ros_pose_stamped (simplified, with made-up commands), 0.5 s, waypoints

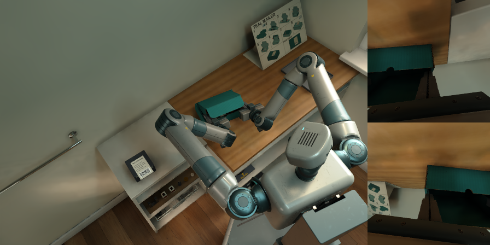R 657 -99 97, 91 0 -42, 2 100 4, 2. L 655 107 94, 90 1 -43, -4 100 -5, 2. Base. Camera -193 480 1455, 53 -15 -84, -39 -92 -9
right_pose: {position: {x: 0.6573, y: -0.0987, z: 0.0966}, orientation: {x: 0.022, y: 0.844, z: 0.012, w: 0.536}}
right_gripper: {position: 0.0020}
left_pose: {position: {x: 0.6550, y: 0.1071, z: 0.0935}, orientation: {x: -0.030, y: 0.845, z: -0.012, w: 0.534}}
left_gripper: {position: 0.0023}
base: {forward: 0.0000, left: 0.0000, turn_left: 0.000}

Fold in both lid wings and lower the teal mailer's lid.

right_pose: {position: {x: 0.6591, y: -0.1013, z: 0.0953}, orientation: {x: 0.012, y: 0.846, z: 0.009, w: 0.534}}
right_gripper: {position: 0.0001}
left_pose: {position: {x: 0.6581, y: 0.1085, z: 0.0954}, orientation: {x: -0.021, y: 0.844, z: -0.004, w: 0.535}}
left_gripper: {position: 0.0000}
base: {forward: -0.0001, left: 0.0000, turn_left: 0.000}
